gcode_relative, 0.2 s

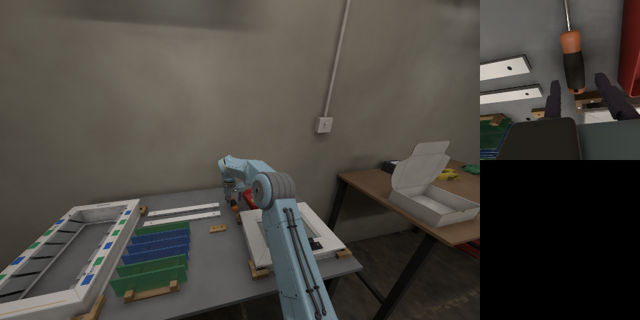R 688 76 50, 1 1 -100, 2 -100 -1, 49. Camera 30 165 557, 90 -20 -40, -22 -98 0

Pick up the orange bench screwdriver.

G91 G1 X0.9 Y-0.8 Z-16.9
